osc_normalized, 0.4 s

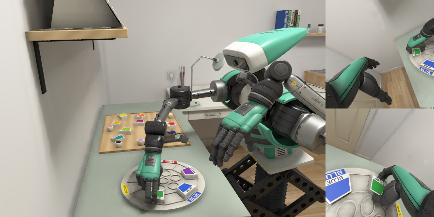R 524 221 30, 0 0 -100, 34 94 0, 44, tips 15 17 124, 23 76 125, 6 76 125, -10 42 56, -22 42 51. L 336 386 255, 0 0 -100, -96 -29 0, 96, tips 15 12 123, 21 -106 124, 4 -106 125, -13 -107 122, -28 -104 102. Base. Camera 585 939 570, -12 -94 -32, -99 14 -2

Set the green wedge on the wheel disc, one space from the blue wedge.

[0.004, -0.031, 0.187, 0.000, 0.000, 0.000, -0.18, 0.000, -0.038, 0.000, 0.001, 0.034, 0.000, 0.000, 0.043, 0.001, 0.001, -0.008, 0.029, 0.001, -0.011, 0.020, 0.000, 0.000, 0.000, 0.000, 0.000, 0.000, -1.00, 0.000, 0.000, 0.000, 0.000, 0.000, 0.000, 0.000, 0.000, 0.000, 0.000, 0.000, 0.000, 0.000, 0.000, 0.000, 0.000, 0.000, 0.000]
